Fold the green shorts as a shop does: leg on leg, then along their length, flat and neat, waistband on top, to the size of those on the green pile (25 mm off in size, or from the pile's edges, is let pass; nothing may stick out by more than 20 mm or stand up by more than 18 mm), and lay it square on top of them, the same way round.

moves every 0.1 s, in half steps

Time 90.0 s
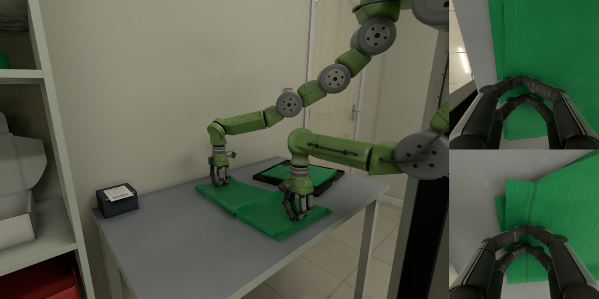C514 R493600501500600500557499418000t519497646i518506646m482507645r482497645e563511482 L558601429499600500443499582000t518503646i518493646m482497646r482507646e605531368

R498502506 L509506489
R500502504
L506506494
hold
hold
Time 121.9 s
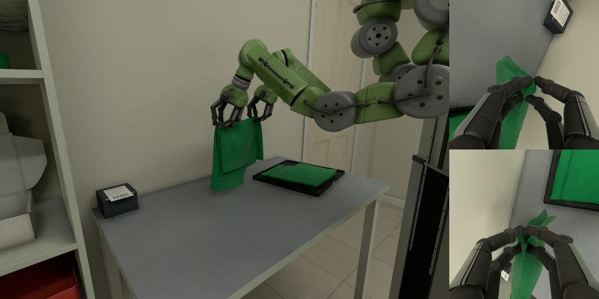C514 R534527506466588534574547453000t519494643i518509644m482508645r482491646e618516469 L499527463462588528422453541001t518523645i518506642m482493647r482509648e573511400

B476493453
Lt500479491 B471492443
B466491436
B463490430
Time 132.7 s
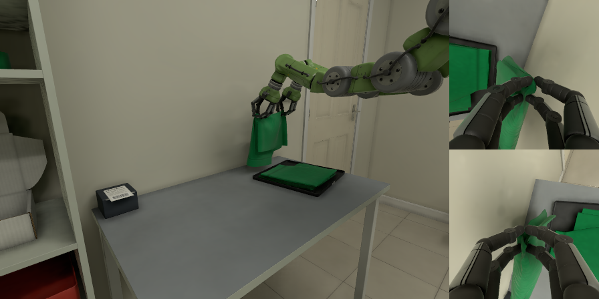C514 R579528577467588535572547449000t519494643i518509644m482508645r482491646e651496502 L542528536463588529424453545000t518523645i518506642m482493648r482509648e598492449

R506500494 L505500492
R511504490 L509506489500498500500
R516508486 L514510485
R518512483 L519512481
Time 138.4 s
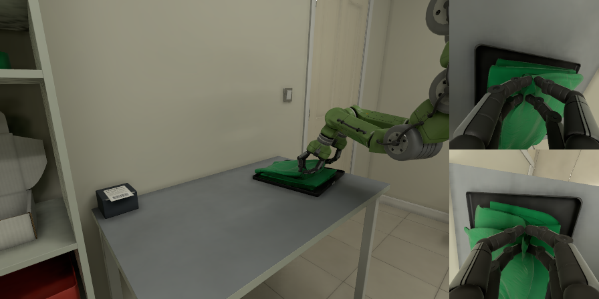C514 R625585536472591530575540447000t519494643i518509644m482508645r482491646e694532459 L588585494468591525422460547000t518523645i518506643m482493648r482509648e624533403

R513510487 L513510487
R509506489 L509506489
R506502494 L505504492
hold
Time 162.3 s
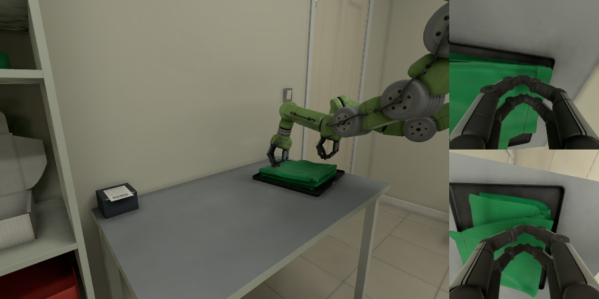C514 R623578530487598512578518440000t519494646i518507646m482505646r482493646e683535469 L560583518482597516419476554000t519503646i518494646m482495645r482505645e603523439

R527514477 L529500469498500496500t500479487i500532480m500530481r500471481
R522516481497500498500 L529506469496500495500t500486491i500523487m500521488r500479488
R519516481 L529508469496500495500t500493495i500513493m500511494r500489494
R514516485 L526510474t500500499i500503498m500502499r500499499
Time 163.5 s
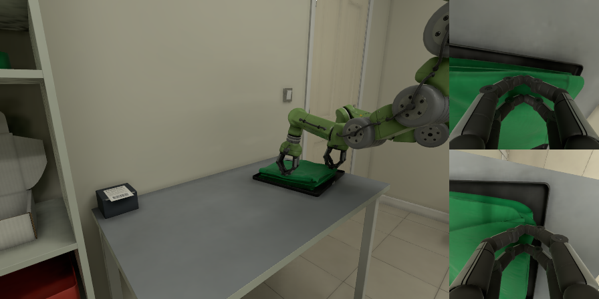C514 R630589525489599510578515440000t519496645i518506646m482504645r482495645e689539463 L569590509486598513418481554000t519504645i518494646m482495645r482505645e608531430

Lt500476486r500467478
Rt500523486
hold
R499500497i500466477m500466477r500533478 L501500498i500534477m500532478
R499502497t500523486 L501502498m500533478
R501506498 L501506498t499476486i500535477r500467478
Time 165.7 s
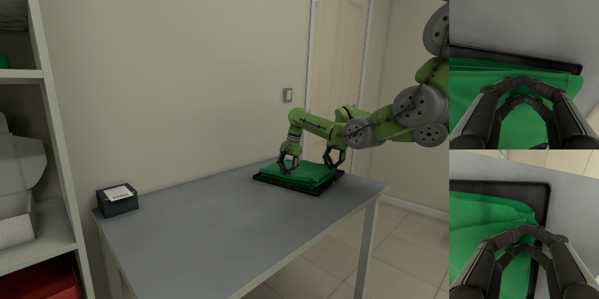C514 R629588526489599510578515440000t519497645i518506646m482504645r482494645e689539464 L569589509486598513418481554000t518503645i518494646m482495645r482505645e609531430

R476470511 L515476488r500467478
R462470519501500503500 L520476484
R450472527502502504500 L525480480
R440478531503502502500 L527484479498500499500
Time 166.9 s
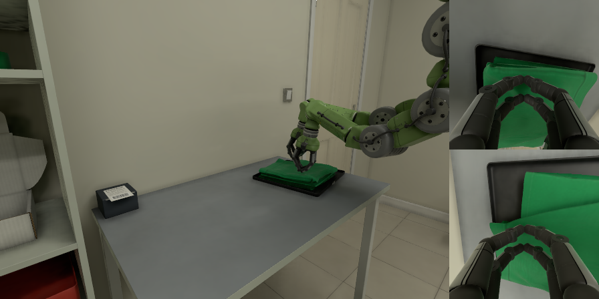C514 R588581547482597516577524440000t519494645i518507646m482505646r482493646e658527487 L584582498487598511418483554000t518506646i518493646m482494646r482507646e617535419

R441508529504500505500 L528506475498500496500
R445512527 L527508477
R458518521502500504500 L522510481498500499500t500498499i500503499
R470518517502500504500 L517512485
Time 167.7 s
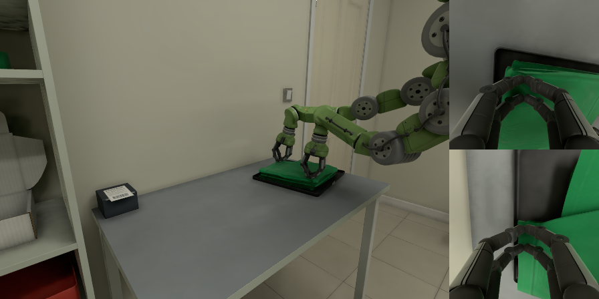C514 R572588555479596518576527441000t519494645i518507646m482506646r482493646e645517496 L591587492489599510418485555000t518505646i518493646m482494646r482506645e620539412

R500512500t500516492i500478487m500477487r500522488 L502512497t500476485i500534477m500533477r500467478
R501508498t500524486i500467477m500467477r500533478 L501508498t500476485i500534477
Ri500467477m500467477r500533478 L501504498r500468478
Rt500523486i500467478 Lm500533478
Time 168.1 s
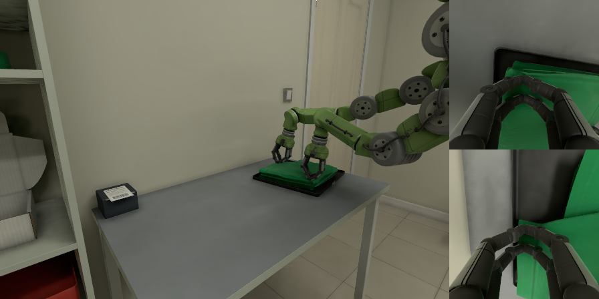C514 R572590556479596518576528441000t519497645i518506645m482504645r482494645e645517497 L592589491489599510418485555000t518504645i518494645m482495645r482505645e620539412

hold
Rm500467478 Lt500476486i500535477r500467478
Ri500466478
R502500497t500523486r500533479 L501504498
R502504497 L501506498
R501504498m500467477r500533478 L501508498
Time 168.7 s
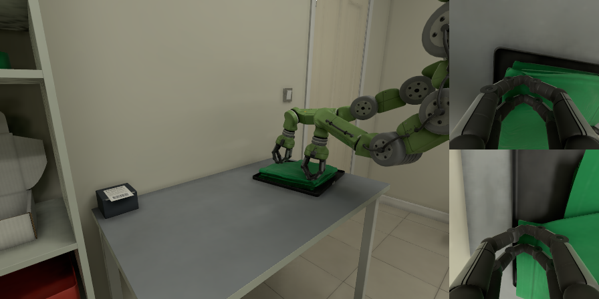C514 R572591556479596518576528441000t519497645i518506646m482504645r482494645e645517496 L592590491489599510418485555000t518503646i518494646m482495645r482505645e620539412

R501504498 L501508498
R501506498 L499508497
hold
R503504499
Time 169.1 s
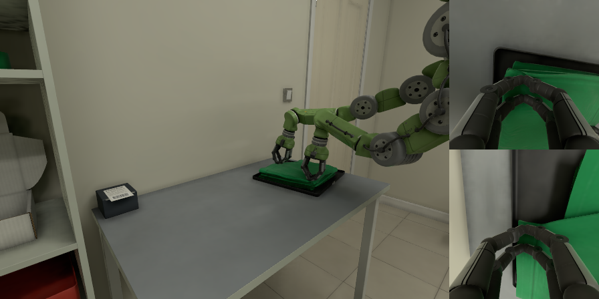C514 R572591556479596518576528441000t519497645i518506646m482504645r482494645e645517497 L592590491488599510418485555000t518503646i518494646m482495645r482505645e620539412

R506504499
R507506500 L501508498
R509506501
R509506501
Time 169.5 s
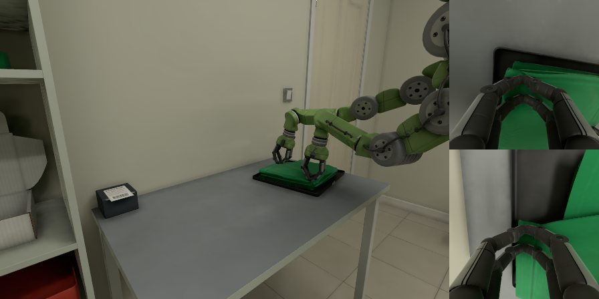C514 R573591556479596518576528441000t519497645i518506646m482503645r482494645e645517497 L592590492488599510418485555000t518503646i518494646m482495645r482505645e620539412

R509506501m500467478
Rr500534478
L499506497
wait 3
R506502499 L501502498
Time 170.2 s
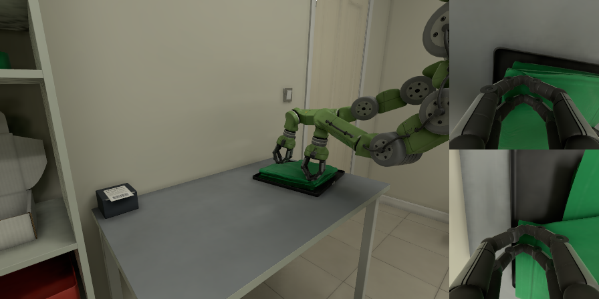C514 R573591556479596518576528441000t519497645i518506646m482503645r482494646e646518497 L592590491488599510418485555000t518503646i518494646m482495645r482505645e620539412

R506498499 L501498498
R506490499503498499500r500534477 L501492498
R505482496 L501484498
R506472494m500467477 L502474497501500498500
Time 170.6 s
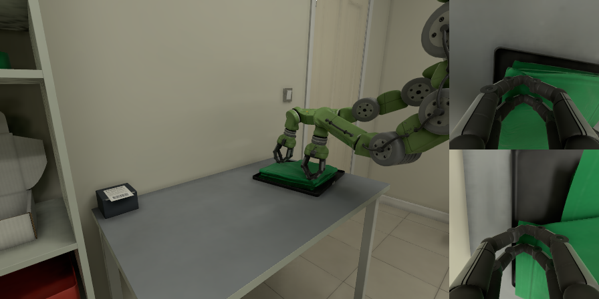C514 R574589556479596519576529442000t519497645i518507646m482503645r482494646e647519496 L592588492489599510418485555000t518503646i518494646m482495645r482505645e620539412

R513464491501500498500 L502466497
R525458487499500497500 L502464497
R537456483498500496500 L502464497
R546458480496500495500 L504462498
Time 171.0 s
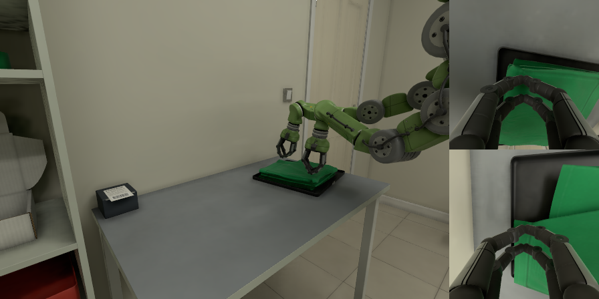C514 R579581554480596519577527442000t519497645i518507646m482503645r482494646e651521493 L592581491489599510418486555000t518503646i518494646m482495645r482505645e620537413

R554458478496500495500t500522486m500468477r500533477 L504462498
R557462477496500495500t500516490i500474484m500475484r500526484 L502466497
R558466476496500495500t500509494i500483491m500484491r500516491 L502468497t500479487i500532480m500530481r500471481
R561470475496500495500t500502498i500493497m500494497r500506497 L500470496t500486492i500523487m500521488r500480489
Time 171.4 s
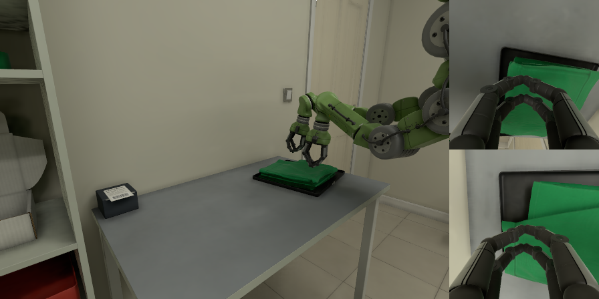C514 R591573549483597516577524441000t519496645i518507646m482504646r482494646e659525488 L592573491489599510417485555000t518503646i518494646m482495645r482505645e620534414

R565472473496500495500t500499500i500498499m500499499r500501499 L500472496t500493496i500513494m500511495r500489495
R570474471496500495500i500499499 L502474497t500500499i500503498m500502499r500499499
R572476472494500494500t500501499m500499498 L502474497t500500499i500502499m500501499r500499499
R567480474 L502478497
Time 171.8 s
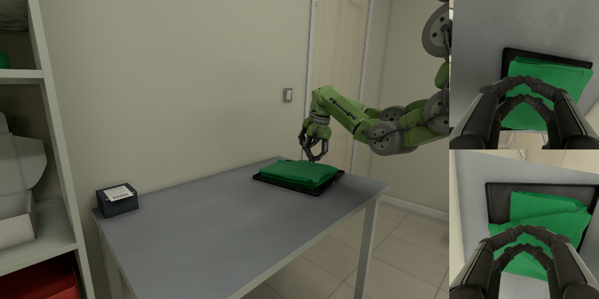C514 R606567543485598514578520441000t519494645i518508646m482506646r482492646e668527483 L593568490489599510417486555000t518506646i518493646m482494646r482507646e619532414

R557484477496500495500 L501482498r500498499
R544490483 L499486497
R532494487498500496500m500497499 L499490497
R517496492t500498501i500501501m500502501r500499501
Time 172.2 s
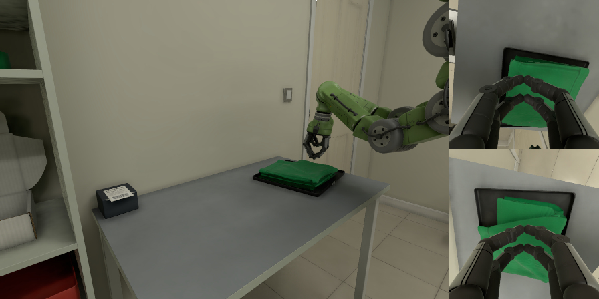C514 R616564539487598512578518440000t519494645i518507646m482506645r482493646e674528479 L593565490489599510418486555000t518506646i518493646m482493646r482507645e619530415

Lm500503499
Rt500499501i500500501m500501501r500500501
Rt500501501i500498501m500499501r500502501 Lr500497499
Rr500502500 L500500500
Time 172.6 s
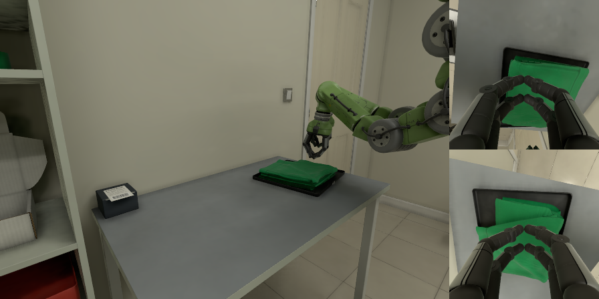C514 R616564539488599512578517440000t519492646i518508647m482508646r482492647e674528479 L593565490489599510417486555000t518506646i518493646m482493646r482507645e619530415

Rt500507496i500488494m500489494r500512494 L498506503
Rt500517490i500474484m500475485r500525484 L496514507
Rt500519488i500472481m500473482r500528482 L492524512
Rt500511494i500483490m500483491r500517490 L490532515501502503500
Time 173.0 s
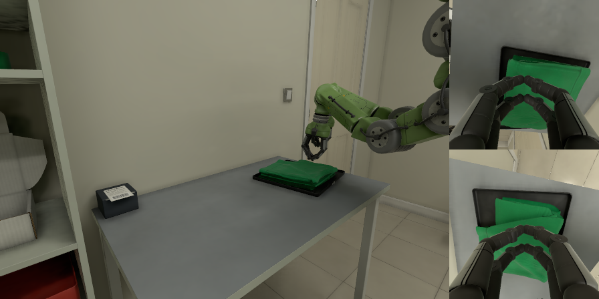C514 R616564539488599512578517440000t519495645i518505645m482505645r482495645e674528479 L592568492489599510417486555000t518506646i518493646m482493646r482507645e619531416

Rt500503498i500493497m500494497r500507497 L489538521
Rt500499500i500499500m500499500r500501500 L488542523
Ri500499499m500500499r500501499 L485544524502500501500
Rt500500499i500499499m500499499 L485542524503500502500i500503499
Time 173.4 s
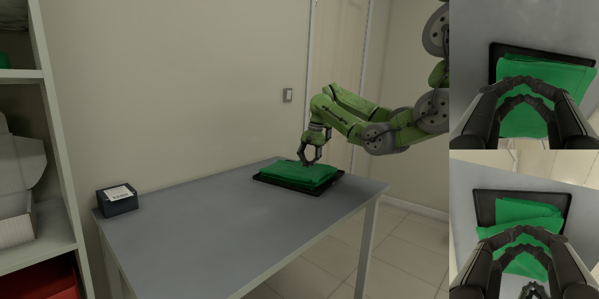C514 R616564539488599512578517440000t519493645i518506646m482507646r482494646e674528479 L589576497488599510418485555000t518506646i518493646m482493646r482507645e617534420

L488540519m500504499
Ri500498499m500498499 L491536513
Rt500505498i500492497m500492497r500508497 L496530507
Rt500515493i500479488m500479488r500521488 L496524502
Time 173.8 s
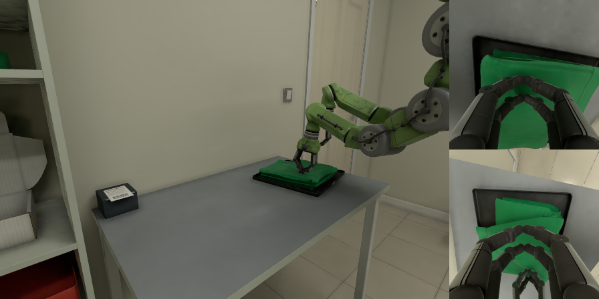C514 R616564539488599512578517440000t519492645i518505645m482507645r482494645e674528479 L586585502488599510418484555000t518506646i518493646m482494646r482507646e617535422

Rt500517491i500476485m500476485r500524485 L498518499502500501500
Rt500509495i500487492m500486492r500514492 L499510497t500493497i500510496m500509496r500490496
Rt500501499i500497498m500497498r500503498 L502504497t500484492i500523487m500523487r500477488
Rt500498500i500501500m500501500r500499500 L501500498t500475485i500534477m500533477r500467478
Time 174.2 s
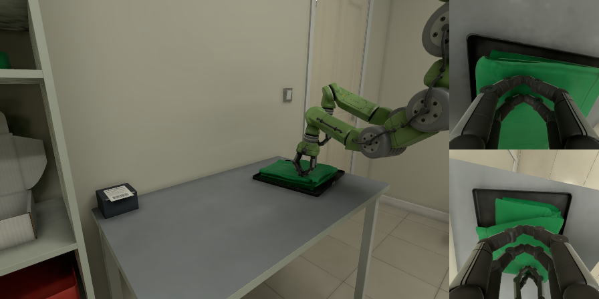C514 R616564539488599512578517440000t519494644i518505645m482506644r482495644e674528479 L586588502487599511418483555000t518505645i518494646m482494646r482506645e617536421

Li500534477m500533477r500467478
hold
Rt500505497i500492496m500492496r500508496 Lt500477486m500533478
Rt500515492i500480488m500480488r500521488
Rt500522487i500470479m500470479r500530479 Lt500476486i500535477m500534478
Rt500514492i500480487m500479487r500521487 L501500498
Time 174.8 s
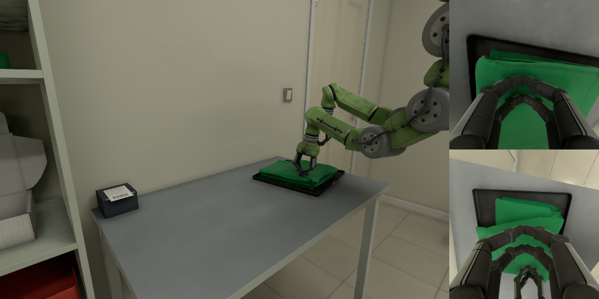C514 R616564539488599512578517440000t519494643i518504644m482505643r482495643e674528479 L586588502487599511418483555000t518503645i518494646m482495645r482504645e617536421

Rt500506496i500489494m500489494r500511494 L501502498
Rt500499500i500499500m500499500r500501500 L501504498m500534477r500467478
Rt500497501i500503501m500503501r500497501 L499506497
Ri500503501 L499506497
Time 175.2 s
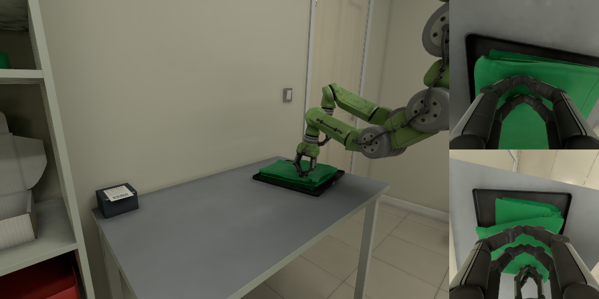C514 R616564539488599512578517440000t519492644i518505644m482507644r482494644e674528479 L586589502487599511418483555000t518503645i518494646m482495646r482505645e617536421

L502506497
Rt500509496i500487494m500487494r500513494 L500506496
Rt500519490i500474484m500474485r500526484 L498506496
Rt500522488i500470480m500470481r500530480 L496506495
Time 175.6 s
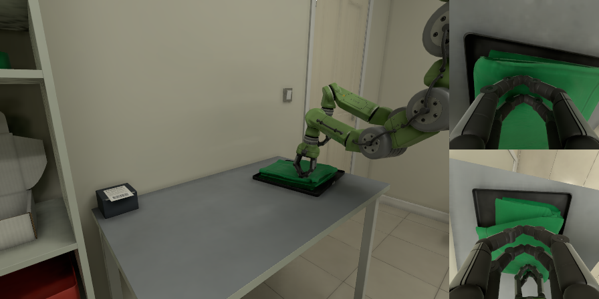C514 R616564539488599512578517440000t519494643i518504644m482505643r482495643e674528479 L586590502487599511418483555000t518503646i518494646m482495646r482505645e617537421

Rt500514492i500479487m500479488r500521487 L495506492
Rt500507496i500488494m500489494r500512494 L495506492
Rt500499500i500498500m500499500r500502500 L495506492
Rt500497501i500503502m500503502r500497501 L495506492
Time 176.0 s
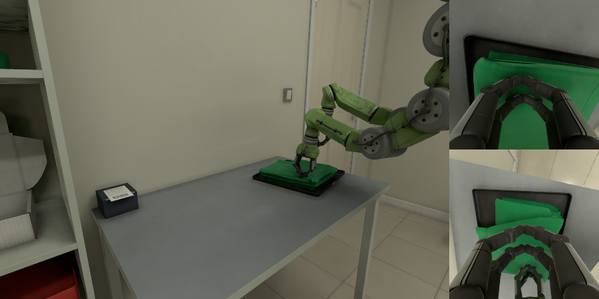C514 R616564539488599512578517440000t519494643i518504644m482506643r482495643e674528479 L586590501487599511418483555000t518503646i518494646m482495646r482505645e617537421

Rt500497501
Rt500499500
Rt500509496i500487493m500487493r500513494
Rt500519490i500474483m500474484r500526484
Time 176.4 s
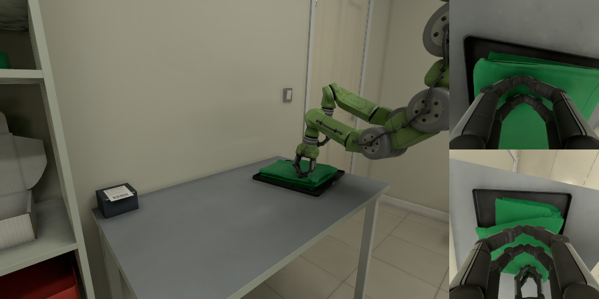C514 R616564539488599512578517440000t519493643i518505644m482506643r482494643e674528479 L585590501487599511418483555000t518503646i518494646m482495646r482505645e616537421

Rt500522488i500470479m500470480r500530480
Rt500514492i500479487m500479487r500521487
Rt500507496i500488494m500488494r500512494
Rt500499500i500498500m500498500r500502500
Rt500497501i500503501m500503501r500497501
Rt500497501i500503501
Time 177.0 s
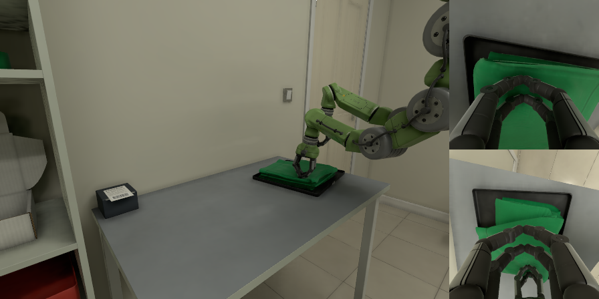C514 R616564539488599512578517440000t519492644i518505644m482506644r482494644e674528479 L585590501487599511418483555000t518503646i518494646m482495646r482505645e616537421

hold
Rt500506497i500491496m500491496r500509496
Rt500517492i500477487m500477488r500523488
Rt500523487i500470479m500470480r500530480
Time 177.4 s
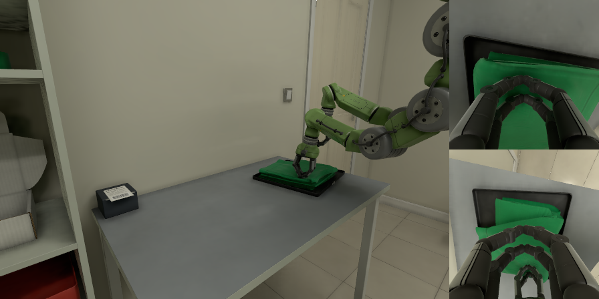C514 R616564539488599512578517440000t519493643i518504644m482506643r482495643e674528479 L585590501487599511418483555000t518503646i518494646m482495646r482505645e616537421

Rt500516492i500478487m500478487r500522487
Rt500508496i500487493m500487493r500513493
Rt500500499i500497499m500497499r500503499
Rt500497501i500502501m500503501r500497501
Rt500497501i500502501
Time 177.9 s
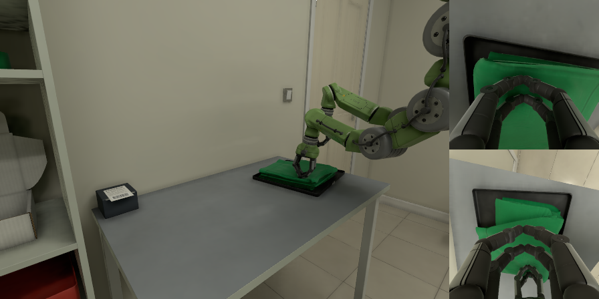C514 R616564539488599512578517440000t519492644i518506645m482507644r482493644e674528479 L585590501487599511418483555000t518503646i518494646m482495646r482505645e616537421

hold
Rt500508497i500489495m500488495r500512495
Rt500518491i500476485m500475486r500525486
Rt500522487i500470479m500470480r500530480
Rt500514492i500480488m500479488r500520488
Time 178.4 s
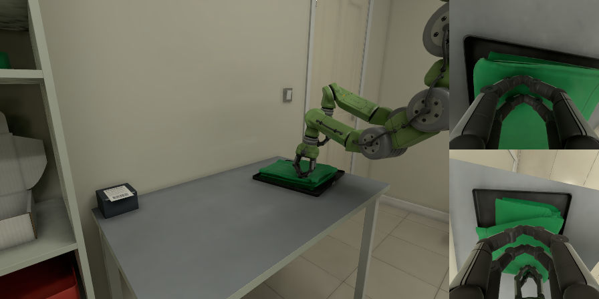C514 R616564539488599512578517440000t519494643i518504644m482506643r482495643e674528479 L585590501487599511418483555000t518503646i518494646m482495646r482505645e616537421

Rt500507497i500489495m500489495r500511495
Rt500499500i500499500m500499500r500501500
Rt500497501i500503501m500502501r500497501
hold
Rm500501500
Rt499508496i500488494m500488494r500512494
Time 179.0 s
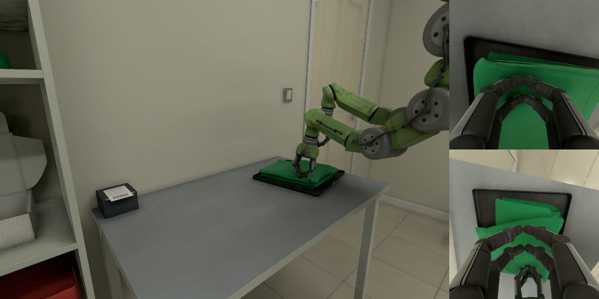C514 R616564539488599512578517440000t519491644i518507645m482508644r482492644e674528479 L585590501487599511418483555000t518503646i518494646m482495646r482505645e616537421

Rt499518490i500475485m500475485r500525485
Rt500522487i500470480m500470480r500530480
Rt500515492i500478487m500478487r500522487
Rt500508496i500487493m500487493r500513493
Rt500501499i500497499m500497499r500503499
Rt500497501i500503502m500503501r500497502
